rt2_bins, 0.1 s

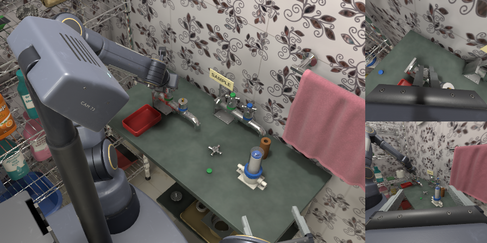R 310 -209 293, 45 89 -7, 89 -44 5, 110. L 473 439 140, 49 39 -78, 62 -79 0, 12. Base. Camera -113 -440 1123, 39 53 -75, 80 -60 0

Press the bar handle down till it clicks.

0 128 128 128 128 128 128 0 128 128 128 128 128 128 228 128 128 128
